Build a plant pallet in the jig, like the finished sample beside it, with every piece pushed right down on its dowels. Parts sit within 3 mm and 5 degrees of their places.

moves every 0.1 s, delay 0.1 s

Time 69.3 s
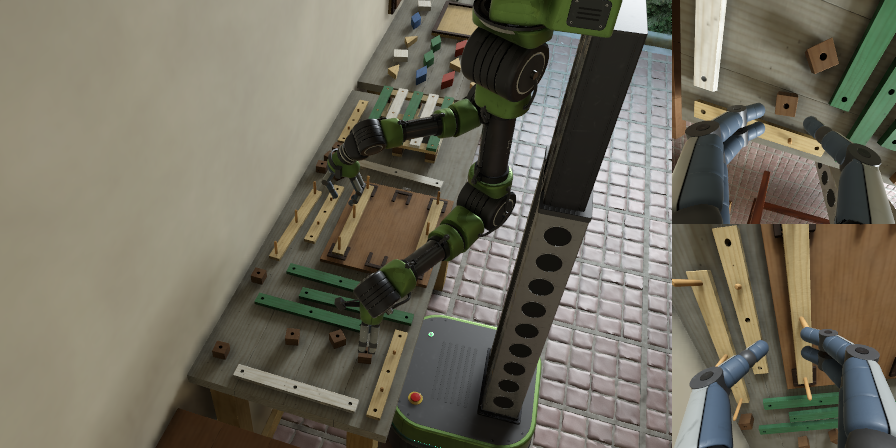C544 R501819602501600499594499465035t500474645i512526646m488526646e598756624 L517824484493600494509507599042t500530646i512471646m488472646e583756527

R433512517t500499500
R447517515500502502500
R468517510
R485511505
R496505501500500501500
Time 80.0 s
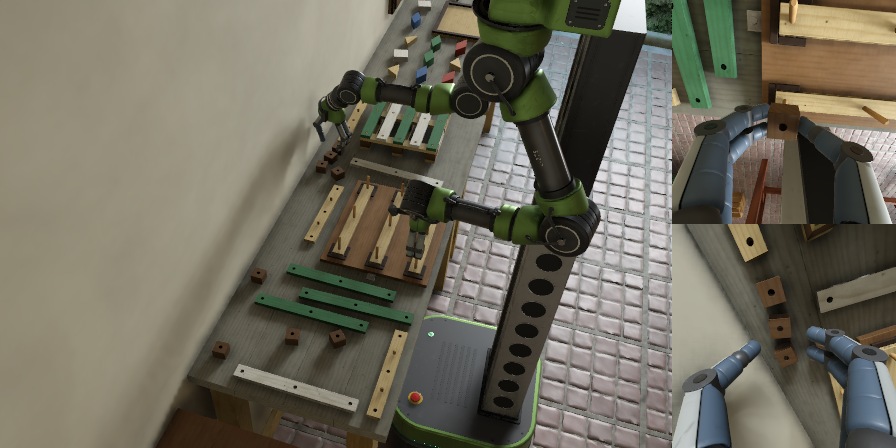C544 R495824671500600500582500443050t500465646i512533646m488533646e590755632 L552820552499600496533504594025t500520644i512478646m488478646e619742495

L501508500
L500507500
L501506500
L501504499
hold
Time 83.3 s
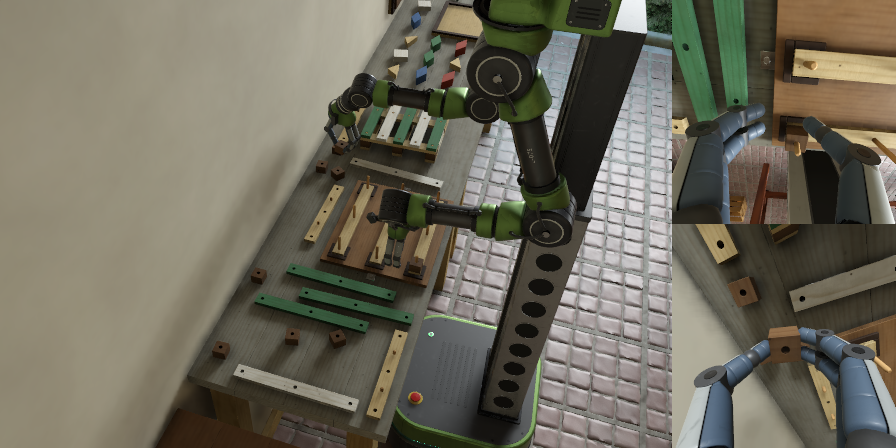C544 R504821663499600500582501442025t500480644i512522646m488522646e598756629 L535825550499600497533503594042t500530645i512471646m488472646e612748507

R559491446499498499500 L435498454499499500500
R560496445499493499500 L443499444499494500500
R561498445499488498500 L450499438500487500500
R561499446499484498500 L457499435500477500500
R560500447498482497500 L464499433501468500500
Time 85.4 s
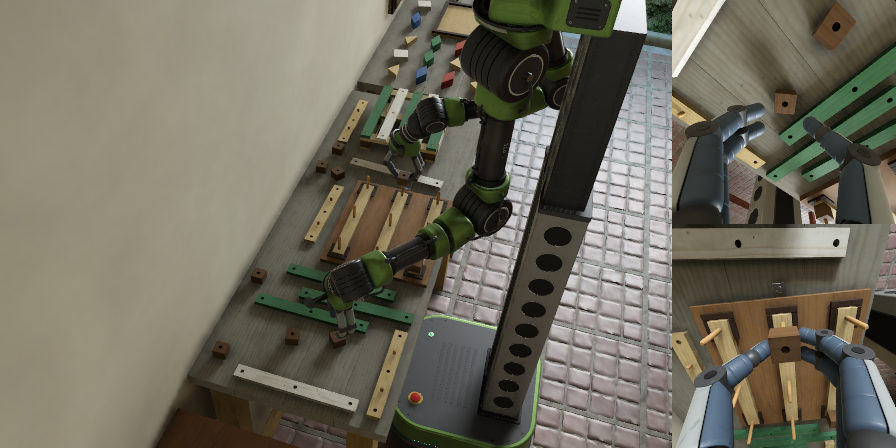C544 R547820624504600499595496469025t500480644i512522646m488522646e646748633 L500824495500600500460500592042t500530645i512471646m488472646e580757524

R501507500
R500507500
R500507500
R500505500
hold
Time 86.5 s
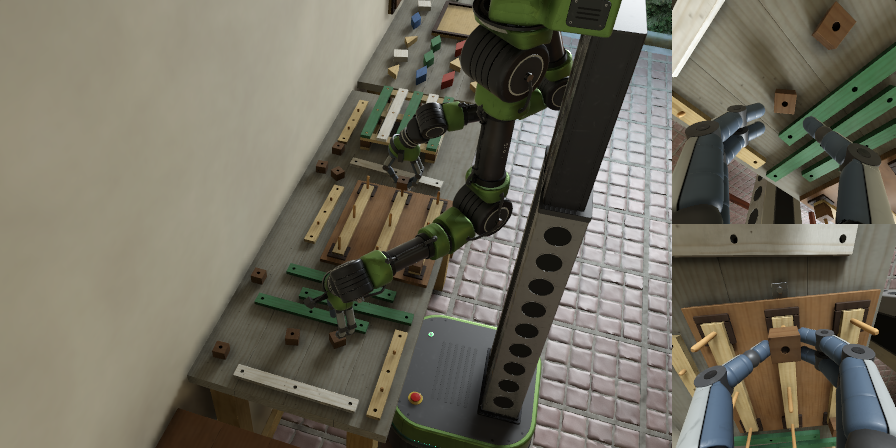C544 R547824624504600499595496469025t500480644i512522646m488522646e645748633 L501824495500600500460500592042t500530645i512471646m488472646e580757524

R500521500 L499522500
R500522500 L499531500
R500519500t500521491i500479492m500479492 L499534500
R501513501t500507498i500493498m500493498 L500530500500499501500
R501505500t500499500i500501500m500501500 L500523500t500496500i500504500m500504500
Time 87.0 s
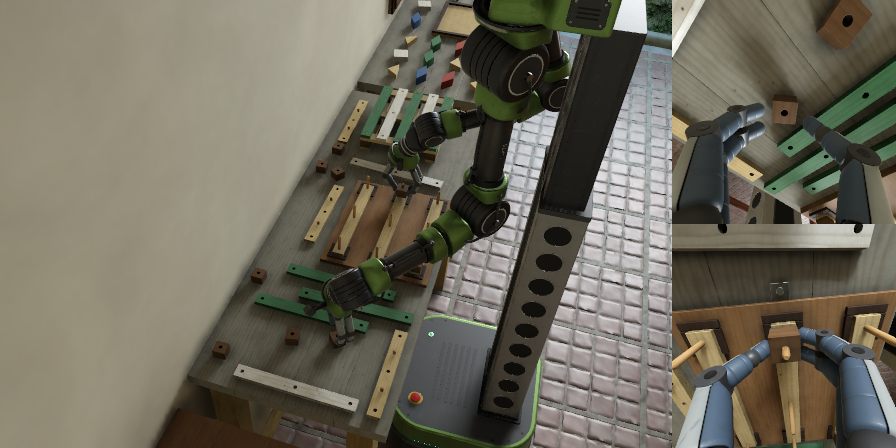C544 R547832624504600499595496469026t500480644i512522646m488522646e643749633 L500833495501600500460500592042t500530645i512471646m488472646e578757522

Rt500498500i500502500m500502500 L501515500t500488500i500512500m500511500
R502499500t500497500i500503500m500503500 L501508500t500494500i500505500m500504500
Ri500503500m500503500 Lt500491497i500507498m500507498
Rt500498500 Lt500480491i500515494m500516494
Rt500497500i500502500m500502500 Lt500469484i500524490m500525490
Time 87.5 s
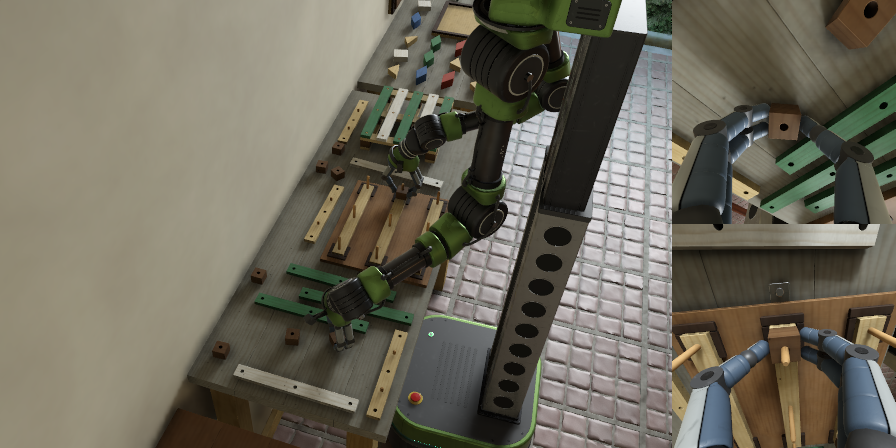C544 R547833624504600499595496469033t500476644i512526646m488526646e643749633 L500839495500600500460500591029t500523645i512477646m488477646e577757522

Rt500497501 Lt500470484i500525490m500526490
Rt500497501i500501500m500501500 Li500526489m500527489
Lt500471486
R500490500500501500500t500498501i500501501m500502501 L502490502500503500500
R500473501500504500500 L504473504499507500500
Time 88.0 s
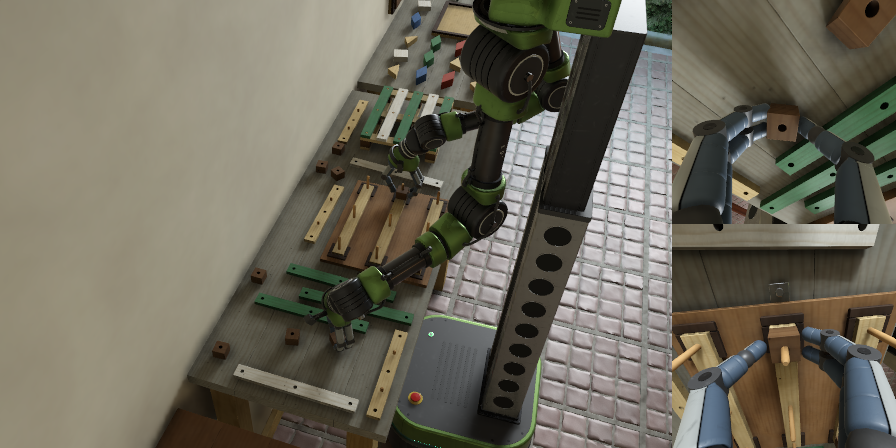C544 R547833624504600499595496469039t500472645i512528646m488527646e643749633 L500839495500600500460500591025t500520643i512478646m488478646e577757522

R494458509500512500500i500501500m500501500 L506455514499513500500
R484452522500524500500t500499500 L507442527499520499500
R472458537501534501500 L509443545499525499500
R462469549501540501500 L510452560499527499500
R456481556501542501500 L513467572499528499500
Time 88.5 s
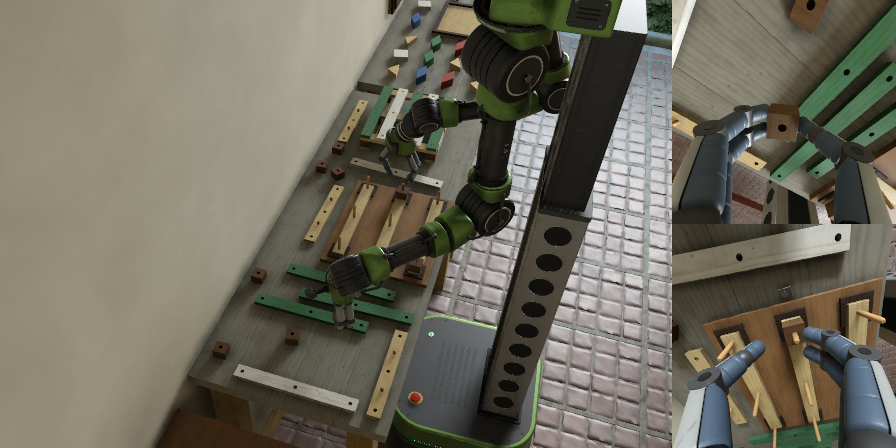C544 R543819629503600498587496450042t500470646i512529646m488529646e641750630 L502823502500600499478501597025t500520643i512478646m488478646e582756524

R453491560501543500500 L518481578499529500500
R452496561501543500500 L526491579499529500500
R452498561502543500500 L533497578499529500500
R452499561502543500500 L539500576500525500500
R452500561502543500500 L542502575500517500500
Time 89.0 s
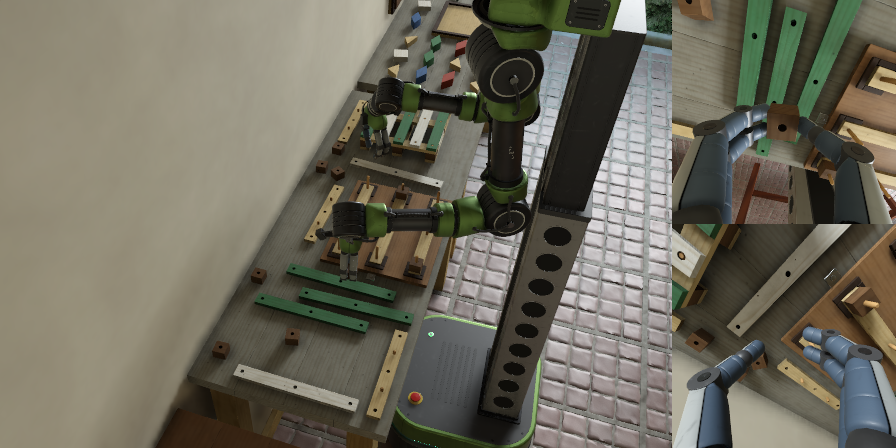C544 R524814652501600497544497410042t500470646i512529646m488529646e617756625 L509814532499600496517504598025t500520643i512478646m488478646e593755522

R453504560502543500500 L541506568
R453509559502543500500 L539512558
R459517553502541500500 L532514542
R467526542502537500500 L520512524
R479526528502528500500 L510508511
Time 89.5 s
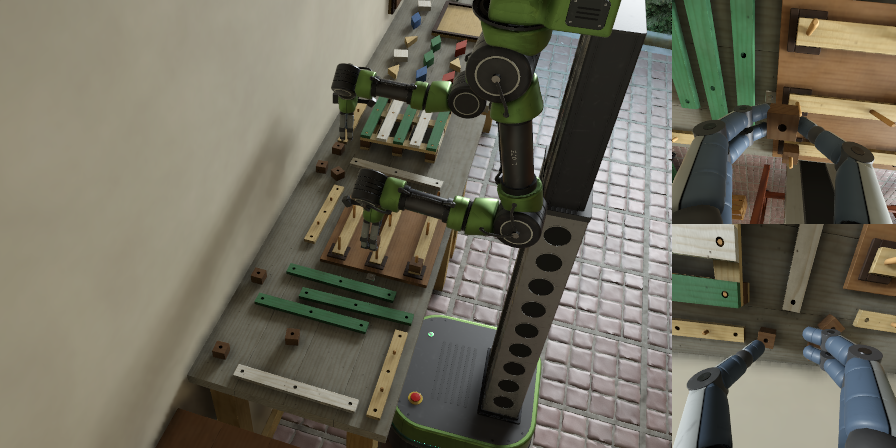C544 R505817676500600498485498401042t500470646i512529646m488529646e584754634 L524817558498600495532506595025t500520643i512478646m488478646e599753511

R490518514502517500500
Lt500472487i500527489
R501502501 L502500499501500500500
hold
hold
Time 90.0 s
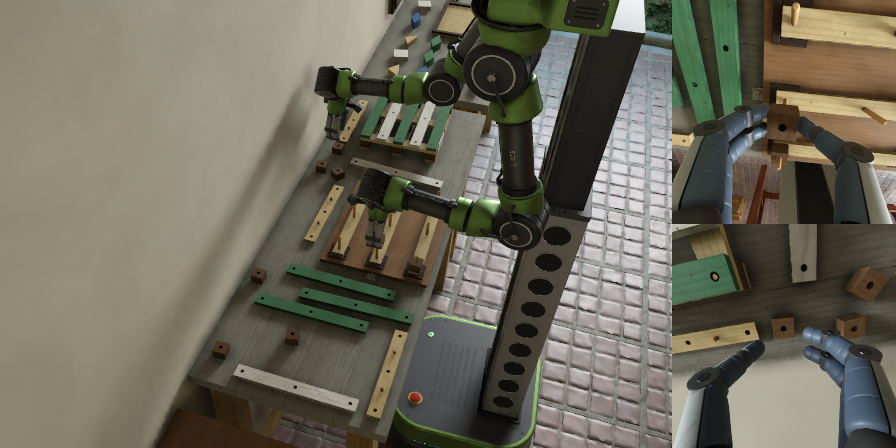C544 R499824683500600500460500408042t500470646i512529646m488529646e572749639 L526819561498600496531504595025t500520644i512478646m488478646e599753509

hold
L500502501500501500500
L501504501499502500500
R501499499 L501506501
L502507500
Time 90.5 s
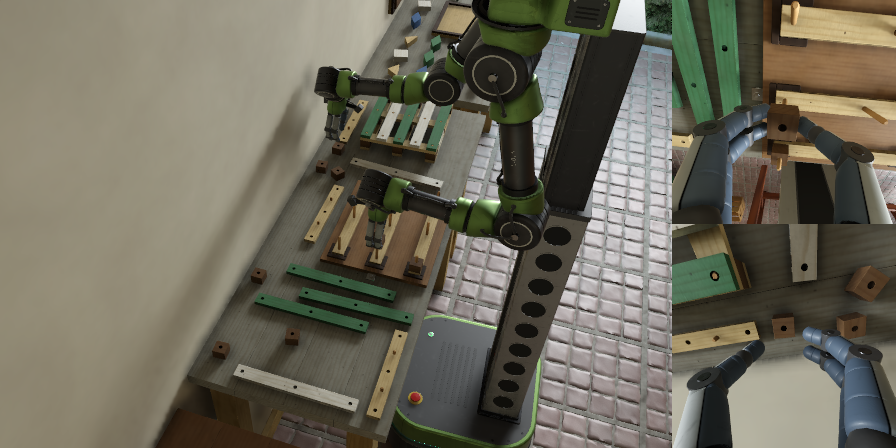C544 R499825684500600500461500408042t500470646i512529646m488529646e572749639 L526820561499600496532504595025t500520644i512478646m488478646e599753509

L501507499
L501507499
L501507499
L501506500
hold
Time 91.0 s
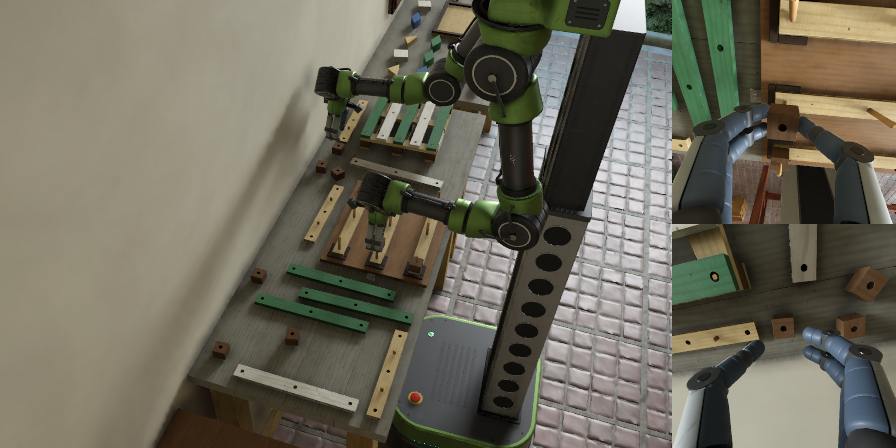C544 R499824683500600500461500408042t500470646i512529646m488529646e572749639 L526823561499600495533505594025t500520644i512478646m488478646e598753509

L501502500
hold
hold
hold
L501505499
R501501500 L501512499
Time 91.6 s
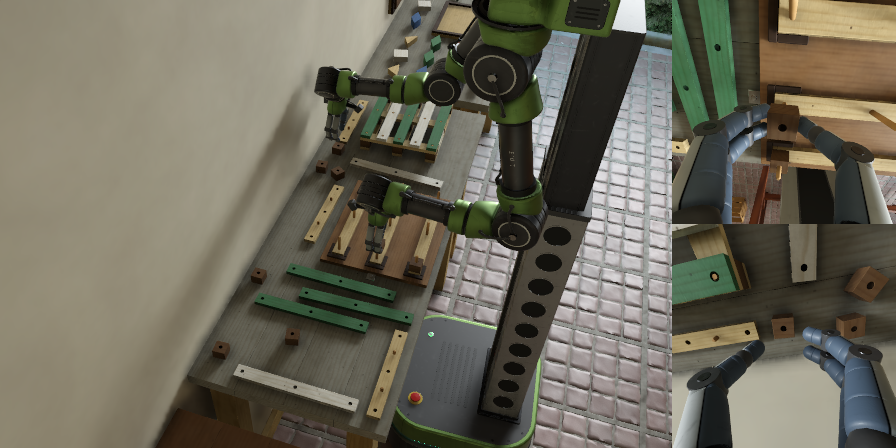C544 R499824683500600500461500408042t500470646i512529646m488529646e572749639 L526824561499600495533505594025t500520644i512478646m488478646e598753509

R502510500 L501518499
R502521500 L501522500
R502530499 L501522500t500473488m500528488
R502533499500501500500 L501520500t500479492i500521493m500521492
R502529499 Lt500493498i500507498m500508498
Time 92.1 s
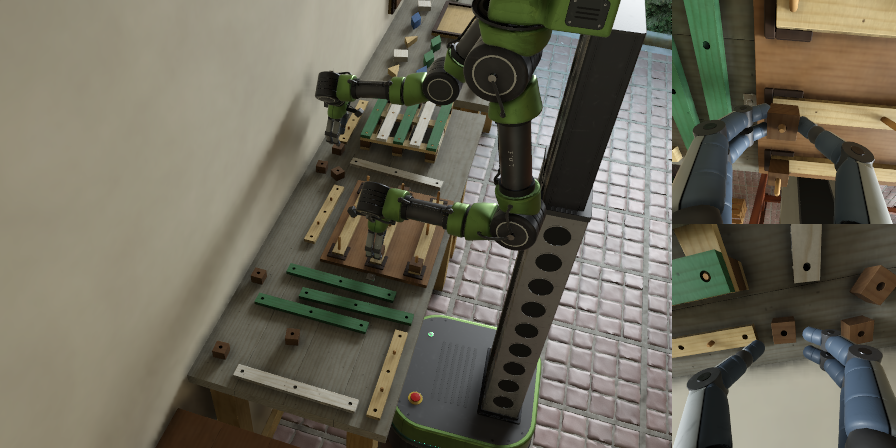C544 R499830684500600500461500408042t500470646i512529646m488529646e570749639 L526831561499600495533505594025t500520644i512478646m488478646e597754510

R501522500t500504500i500496500m500496500 L501505499t500501500i500499500m500499500
R501514500t500512500i500488500m500489500 L501499499t500501500i500498500m500498500
R501508500t500504500i500499500m500499500 Lt500502500i500497500m500497500
Rt500510497i500493498m500493498 Lt500502500i500497500m500497500
Rt500520491i500484494m500484494
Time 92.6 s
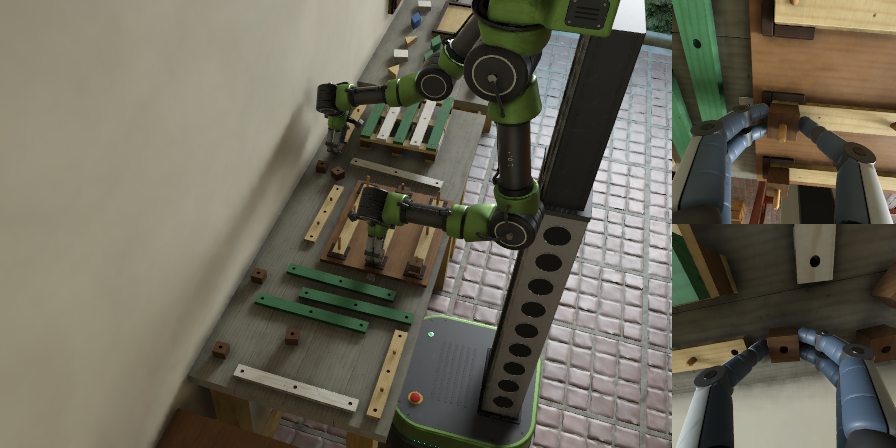C544 R500839684500600500460500408030t500476646i512523647m488523647e566747641 L526833561499600495533505594031t500523644i512475646m488475646e597754510

Rt500531484i500474490m500474490 L500499500t500502500m500498500
Ri500474490m500474490 Lt500503500i500498500m500498500
Lt500504501
Rm500473490
Ri500474490
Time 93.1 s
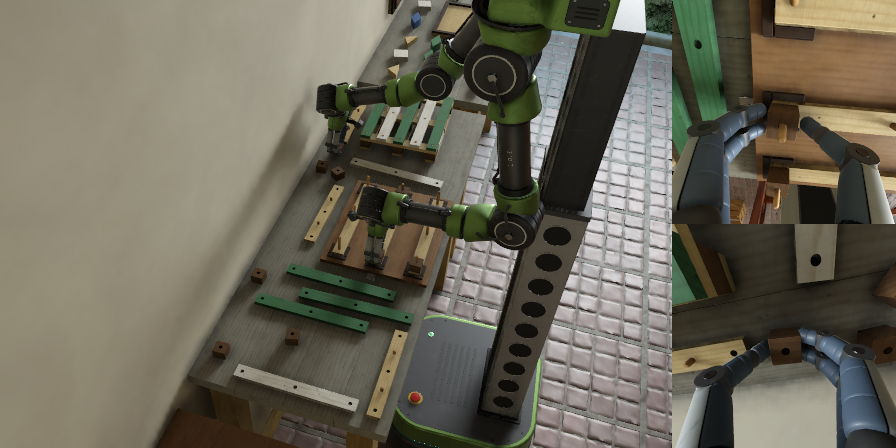C544 R500839684500600500460500408025t500480643i512522646m488523646e566747641 L526833561499600495533505594038t500527645i512472646m488472646e596754510

hold
R501499499 Lt500501500
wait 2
R502482498500499500500 L501482499t500501500i500499500m500499500
R503465494499499500500 L499465497
R509450482499498500500 L488456484501498500500
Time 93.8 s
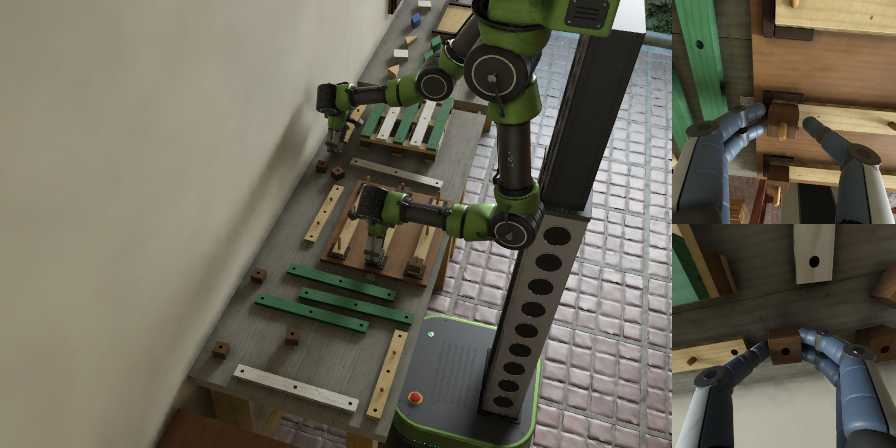C544 R500837683500600500460500408025t500480643i512522646m488522646e567747641 L526831561499600495533505594041t500530645i512471646m488472646e597754510

R516447467499497500500 L474460467501496500500
R523455451499497501500 L461473451501495499500
R527467439498497501500 L452485442501494499500
R531481432498497500500 L448494438501494499500
R532491428498497500500 L447499437500493500500
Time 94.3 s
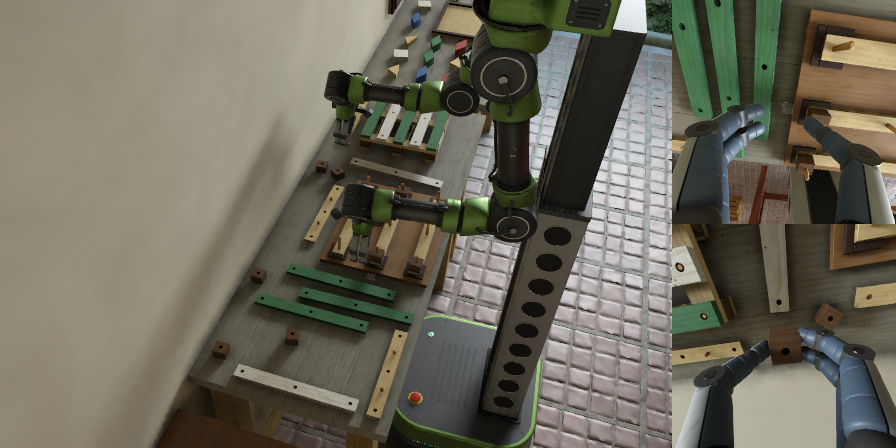C544 R507819668499600499464498407025t500480643i512522646m488522646e582753633 L514818546499600497528503596042t500530645i512471646m488471646e596754517

R533496427498497500500 L447500436500493500500
R533499428498497500500 L447500436500493500500
R531500435498497500500 L447500435500493500500
R527500444 L447500436500493500500
R518502463499498500500 L447501436500493500500
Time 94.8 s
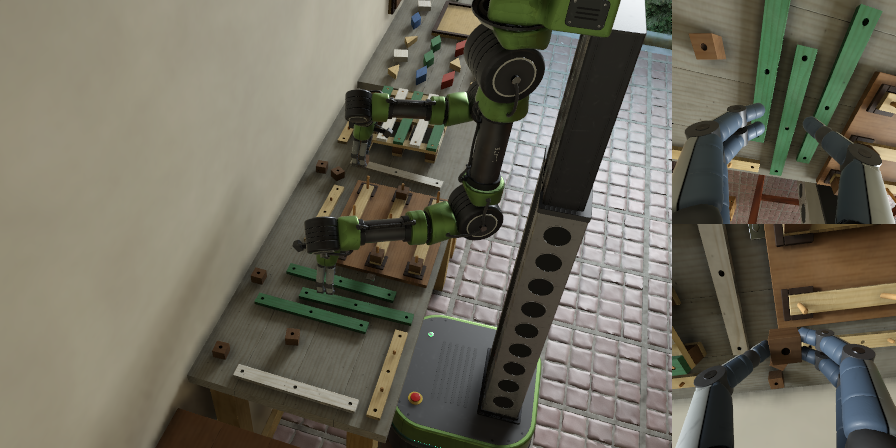C544 R519818640499600497468497405025t500480643i512522646m488522646e599757627 L492819520500600499518501598042t500530645i512471646m488471646e576757521

R510503480 L448503439501493500500
L456511447500494500500
Rt500528487i500473489m500473489 L467518459500495501500
L481517475
hold
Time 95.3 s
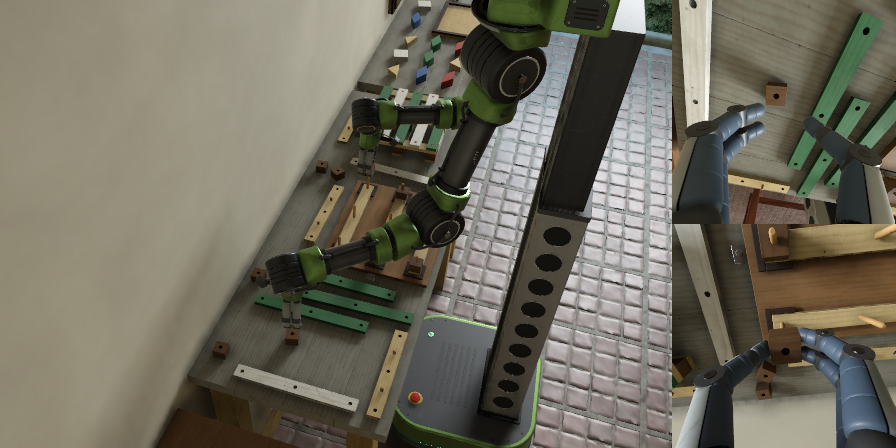C544 R522819632499600497469496405025t500480644i512522646m488522646e603757626 L474823498501600500510500600042t500530645i512471646m488471646e553754512

hold
hold
L502500501500500500500
L501500501
R500500500
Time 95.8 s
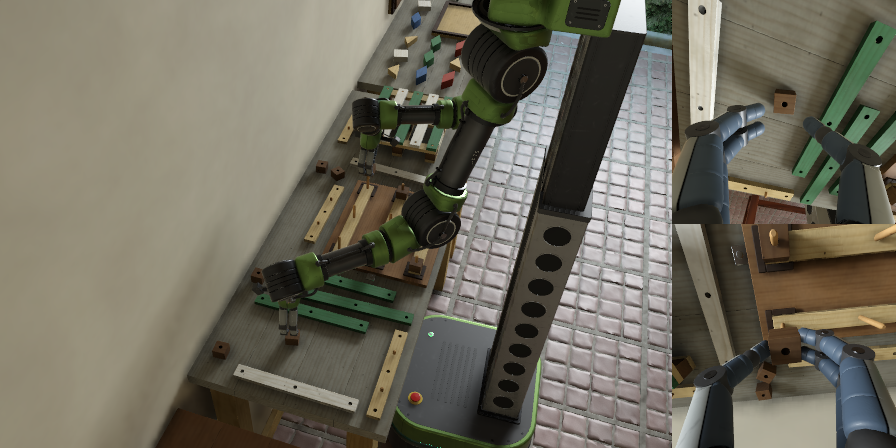C544 R523819633499600496469496405025t500480644i512522646m488522646e604757626 L473824496500600500509500600042t500530645i512471646m488471646e550753510

hold
R501501500
R501503501500501500500
R501505502500502500500
R501506502
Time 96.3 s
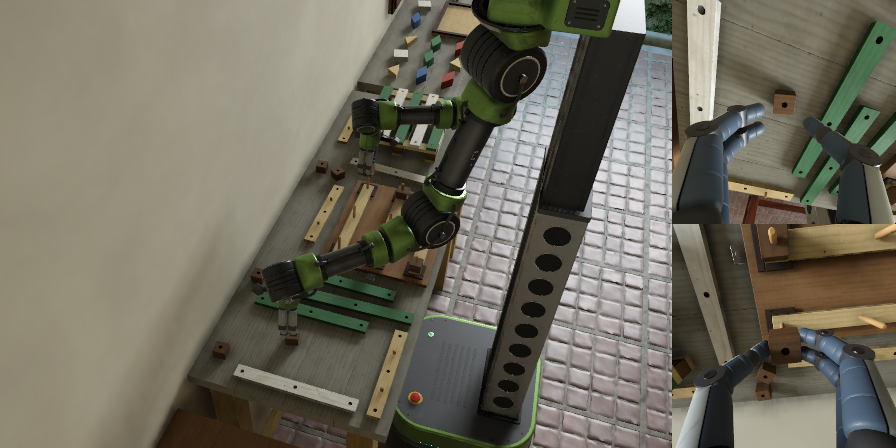C544 R522819632499600496468496405025t500480644i512522646m488522646e603757626 L473825496500600500509500600042t500530645i512471646m488471646e550753510

R501507501
R501507501
R501508500
R501507500
R501506500
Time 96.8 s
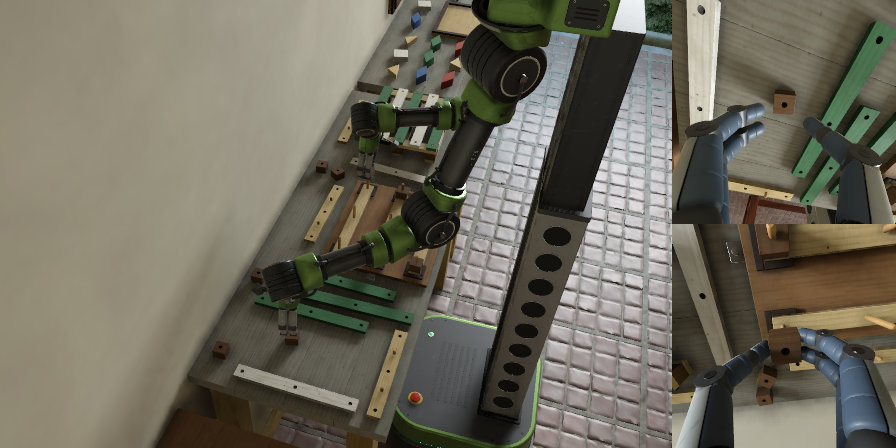C544 R522822633499600496467496406025t500480644i512522646m488522646e603757626 L473825496500600500509500600042t500530645i512471646m488471646e550753510

R501504501500500501500
Rt500527488m500473488
hold
hold
hold
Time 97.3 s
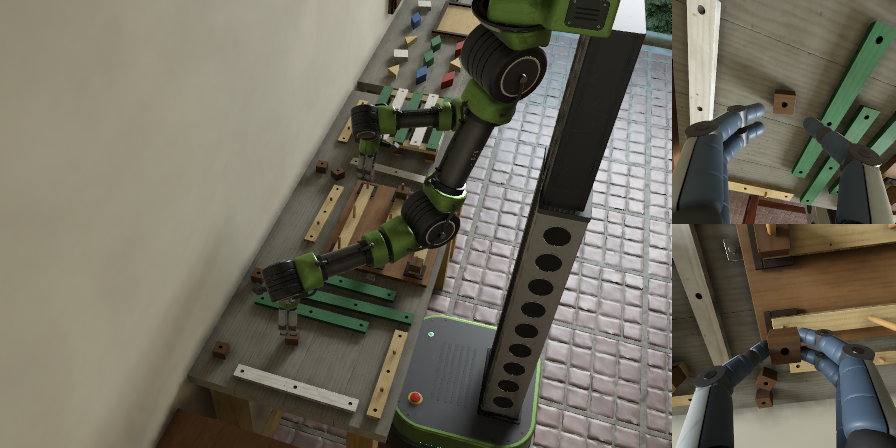C544 R522824633498600496467496406025t500479644i512522646m488522646e603757626 L473825496500600500509500600042t500530645i512471646m488471646e550753510

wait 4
R501506501
R502512501 L501501501
R502519501 L501510501500501500500
R501521501 L500521501
R501522501 L500529501500502500500
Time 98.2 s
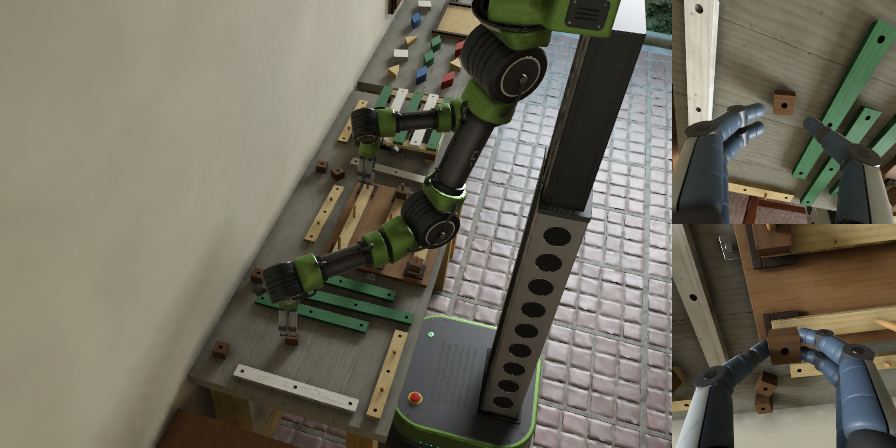C544 R522828633498600497467496406025t500479644i512522646m488522646e602757626 L473826496500600500509500600042t500530645i512471646m488471646e550753510

R501520501t500521491i500480492m500479492 L500532500
Rt500507498i500493498m500493498 L500528500
R501505501t500499500i500501500m500501500 L501523500t500496500i500504500m500504500
Rt500498500i500502500m500502500 L501514501t500489500i500511500m500512500
R501498500t500497500i500503500m500503500 L502508501t500489500i500511500
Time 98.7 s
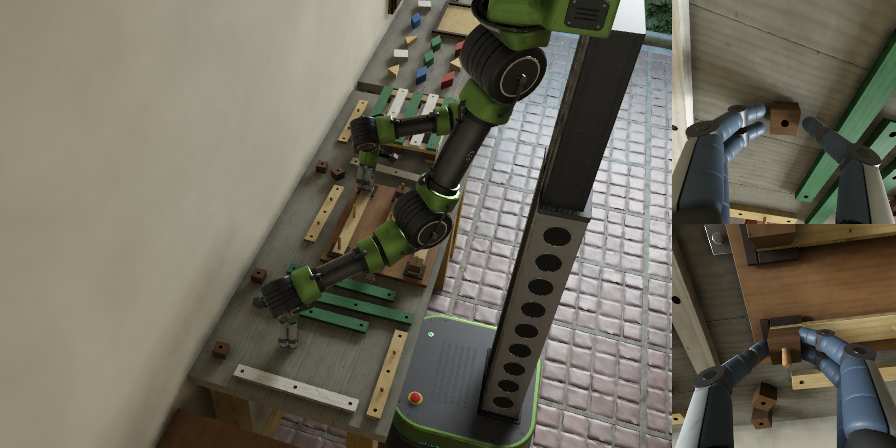C544 R522834633498600497467496406029t500478644i512524646m488524646e601757626 L472838496500600500511500599038t500528645i512473646m488473646e546751509

Rt500497500i500503500m500503500 Lt500492498i500506499m500506499
Lt500482492i500513495m500513495
Rt500497500 Lt500471484i500522490m500522490
Rt500497501i500501500m500501500 Lt500470485i500524490m500524490
Rt500497501i500501500 Lt500470485i500527489m500527489
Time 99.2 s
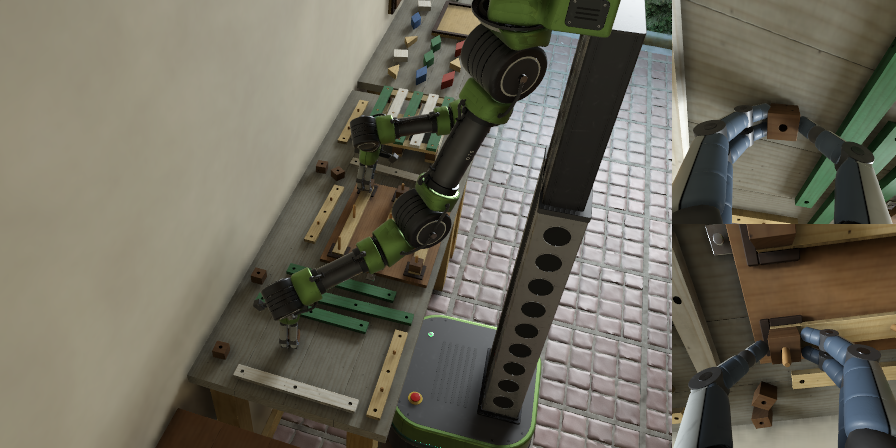C544 R522833633498600497467496406036t500474644i512527646m488527646e601757626 L472839497500600500511500599026t500520644i512478646m488478646e545751508

Rm500501500 L501499500
R501490501t500498501i500502501m500502501 L502489501
R501472501 L503472503
R497459511t500499500i500501500 L508455512
R489457529500499500500 L518446526
R480467549501498499500 L530450543
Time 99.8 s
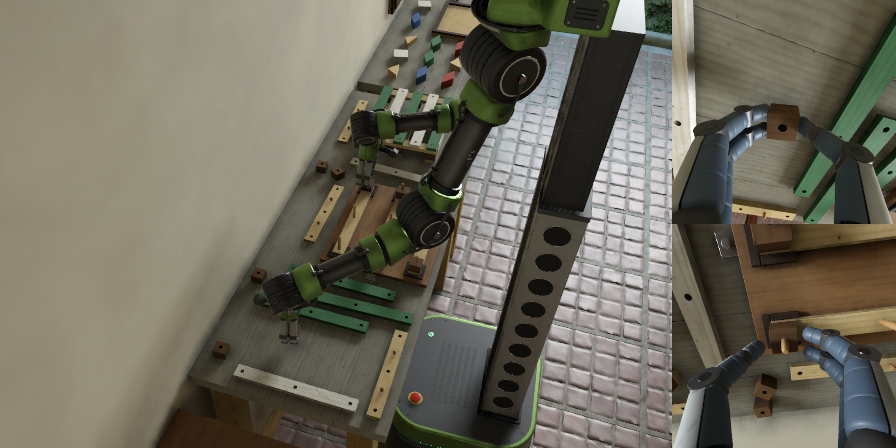C544 R522827633498600497467496406042t500470646i512529647m488529647e602757626 L473833497500600500511500599025t500520643i512478646m488478646e548752510

R472480565501497499500 L540462557
R468491573502497499500 L545476565
R467497576 L548488569
R467499577502497500500 L549495570
R467499576502497500500 L550498570
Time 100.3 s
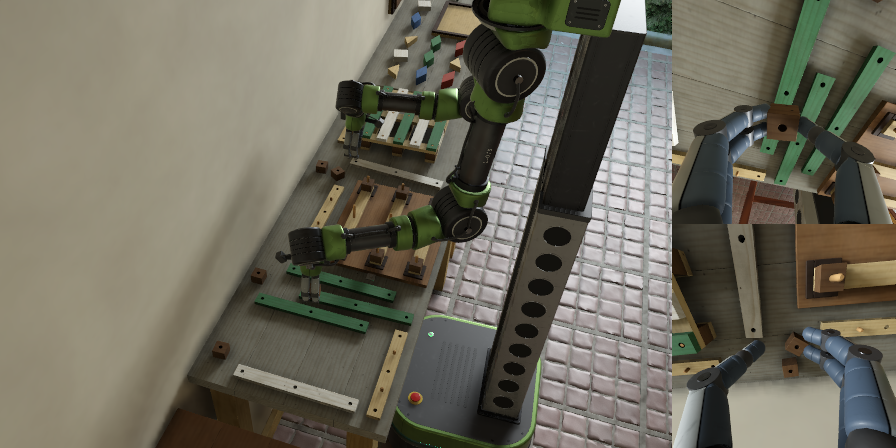C544 R511818657500600497470497405042t500470645i512529646m488529647e591756629 L487818518500600500511500599025t500520643i512478646m488478646e569757519

R469499572502497500500 L550499569
R472499565502498500500 L550499569500502500500
R479500550502498500500 L549500569500504500500
R488500530 L549500569500506500500
L549500569500508500500
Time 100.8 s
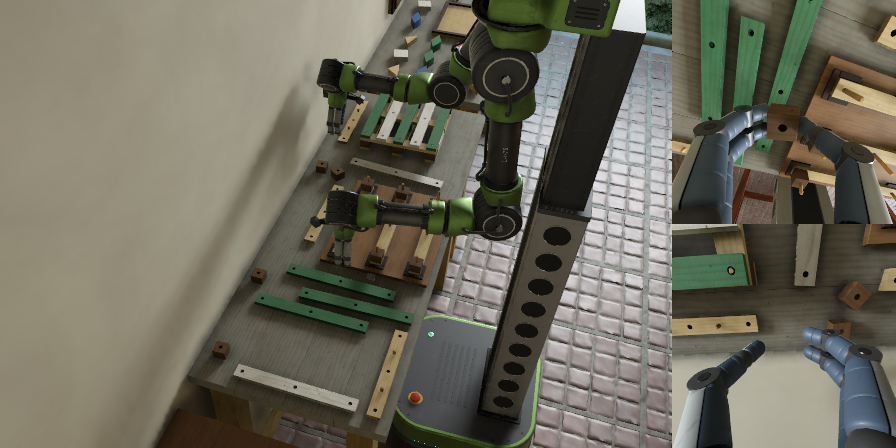C544 R498818685500600499473499404042t500470645i512529646m488529647e574750639 L506818547500600498512502599025t500520643i512478646m488478646e589756519

L549500569500509500500
L549500569500509501500
L549500569500509500500t500471486m500527488
L547500566500509500500
L542500561500508500500
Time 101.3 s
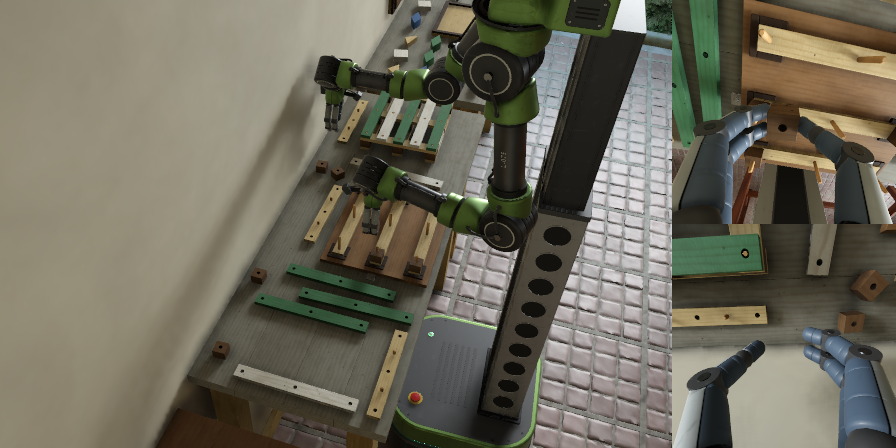C544 R497818688500600500474500403042t500470645i512529646m488529647e572749640 L525818575499600497523504597025t500520643i512478646m488478646e591755509

R500499500 L533501547500506500500
L520502529
L510503512
L503502503
hold
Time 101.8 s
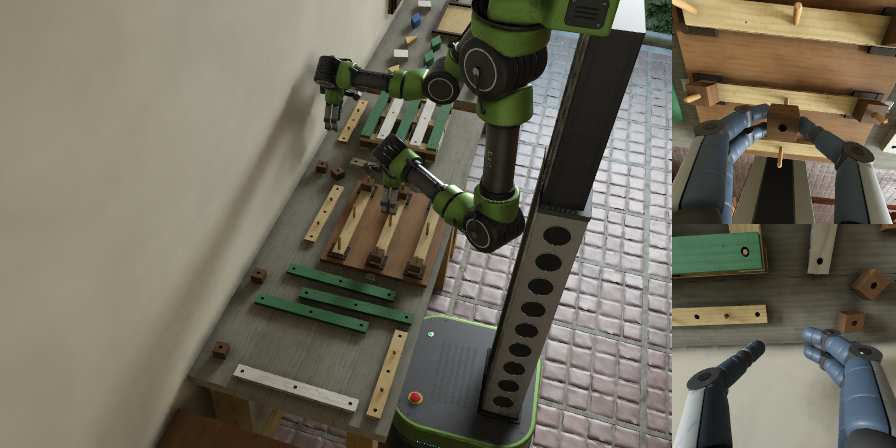C544 R497818688500600500474500403042t500470645i512529646m488529647e572749640 L537819592499600496531505595025t500520643i512478646m488478646e584756509

hold
hold
hold
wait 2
R500499498 Lt500472487i500527488m500528488
hold
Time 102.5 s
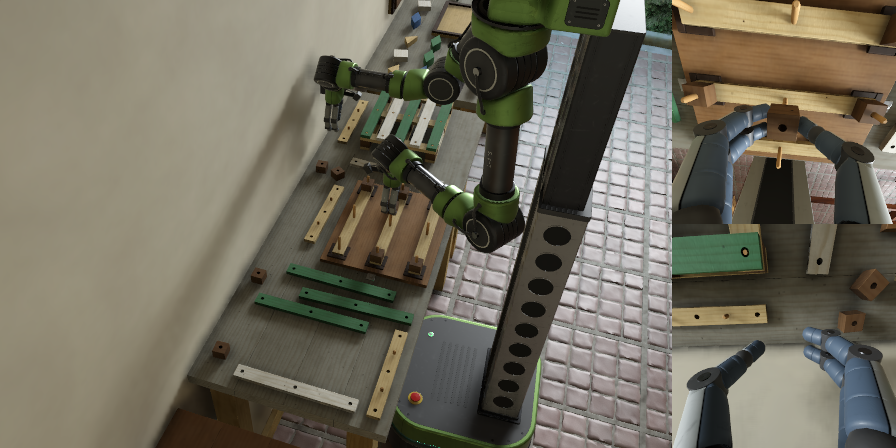C544 R497818688500600500474500403042t500470645i512529646m488529647e572749640 L537819592499600496531504595025t500520643i512478646m488478646e584756509

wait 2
R501499500
hold
L501500500500501500500
L500502500
L499504500500502499500
L499506500
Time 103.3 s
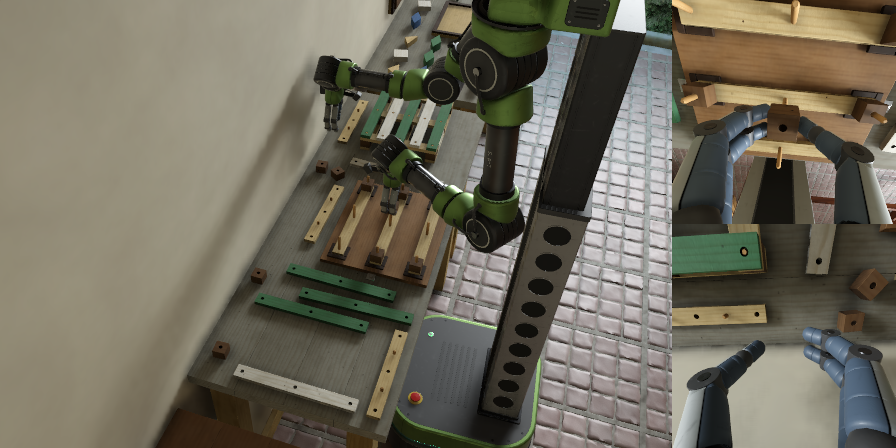C544 R497818688500600500474500403042t500470645i512529646m488529647e572749640 L537819592499600496532504595025t500521644i512478646m488478646e584756509

L500507500
L501508500
L501507499
L501507499
L501506499
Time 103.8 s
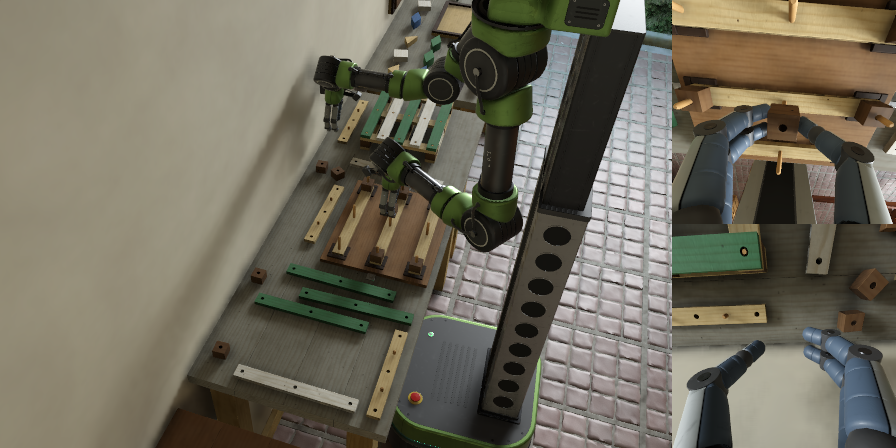C544 R497818688500600500474500403042t500470645i512529646m488529647e572749640 L537822593500600496533504594025t500521644i512478646m488478646e583756510

hold
hold
hold
R505499498 L501506500
R509499498 L501512499
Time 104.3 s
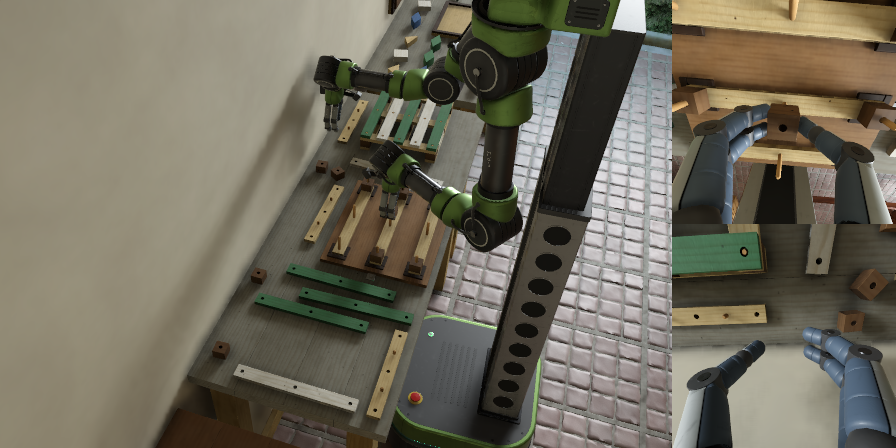C544 R497818688500600500474500403042t500470645i512529646m488529647e572749640 L537824593500600496533504594025t500521644i512478646m488478646e583756510

R510499498 L501519499
L501521499
L500522500
L500519500t500479492i500521492m500522492
Lt500493498i500508498m500508498
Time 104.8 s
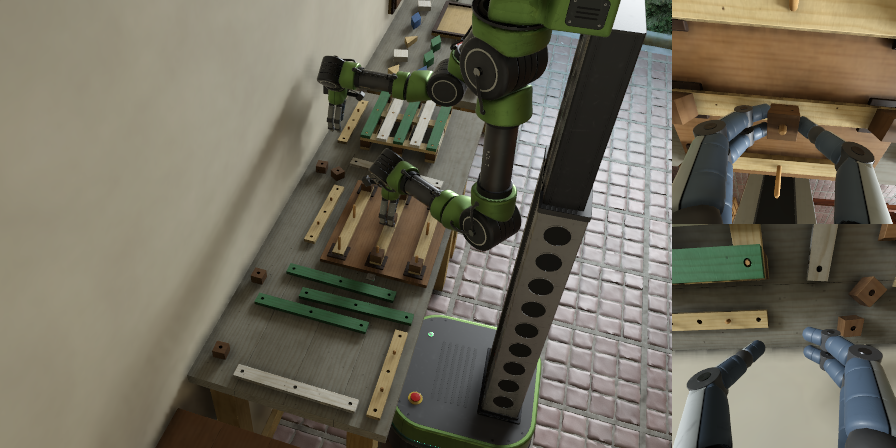C544 R499818688500600500474500403042t500470645i512529646m488529647e574750639 L537831593500600496533504594025t500521644i512478646m488478646e583756511

Lt500501500i500499500m500499500
Lt500502500i500498500m500498500
L501499499t500502500i500497500m500497500
Lt500502500i500497500m500497500
L501495499t500502500i500497500m500497500
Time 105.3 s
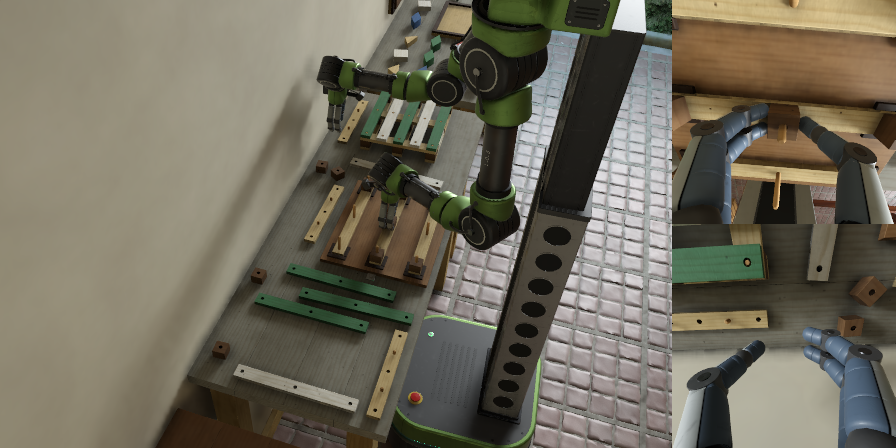C544 R499818688500600500474500403042t500470645i512529646m488529647e574750639 L537833593500600496533504594032t500524644i512475646m488475646e582756512

L500480498t500503500m500497500
L496464495500500501500t500503501i500498500
L481458481501500503500t500503501m500498500
L465463465502499505500t500503501
L451475451503499506500i500499500
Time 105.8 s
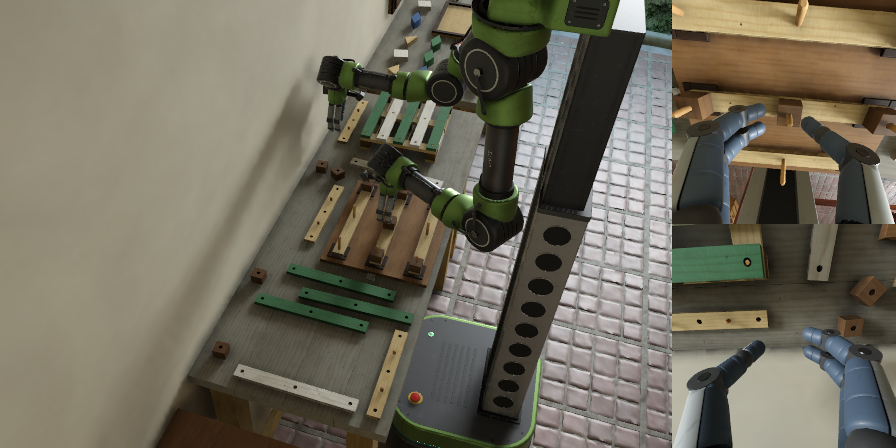C544 R499818688500600500474500403042t500470645i512529646m488529647e574750639 L533823590498600497533504594039t500528645i512472646m488472647e584756510

L444486444503499507500
L440494442503499507500
L440498441502499507500
L439499441502499508500
L439500441502499508500
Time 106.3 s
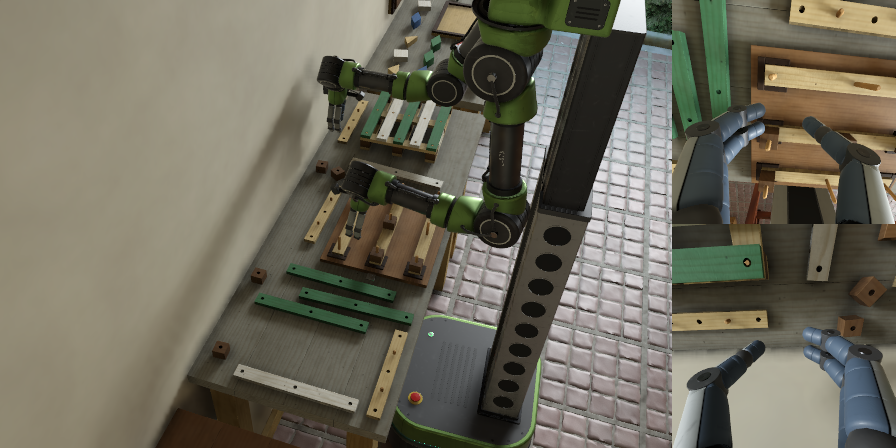C544 R499818688500600500474500403042t500470645i512529646m488529647e574750639 L511818568490599502531502595041t500530645i512471646m488471647e589755513

L439500441502499508500
L440500440502498507500
L439500440502498507500
L439500440502498508500
L439500441502499508500
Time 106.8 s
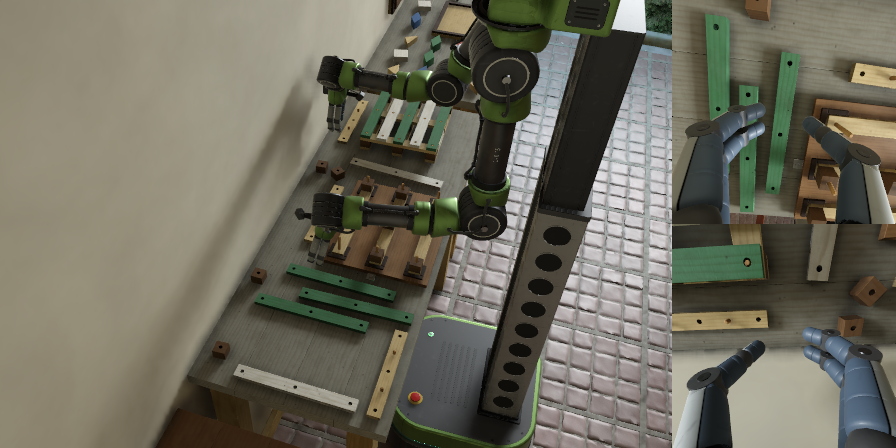C544 R499818688500600500474500403042t500470645i512529646m488529647e574750639 L486818544480598505529501596041t500530645i512471646m488471647e580757520

L439500441502499508500
L439499441502499507500
L440499442502498507500
L446499447502499507500
L454499454502499506500
